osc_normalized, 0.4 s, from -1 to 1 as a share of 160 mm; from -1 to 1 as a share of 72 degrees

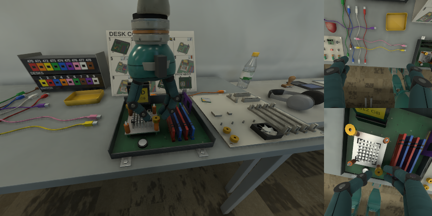R 409 -26 81, 1 -1 -100, 28 -96 1, 25, tips 0 -21 145, 12 20 146, -12 20 147. L 511 372 313, 0 1 -100, 0 -100 -1, 126, tips 0 75 145, 12 -74 147, -12 -74 147. Base. Head -8 33. Camera 196 -12 235, 83 -12 -54, -14 -99 0

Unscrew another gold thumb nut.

[0.001, 0.002, -0.050, 0.000, 0.000, 0.000, 0.61, 0.000, 0.000, 0.000, 0.000, 0.000, 0.000, 0.000, 0.000, 0.000, 0.000, 0.000, 0.000, 0.000, 0.000, 0.000, -1.00, 0.000, 0.000, 0.000, 0.000, 0.000, 0.000, 0.000, 0.000, 0.000, 0.000, 0.000, 0.000, 0.000, 0.000]
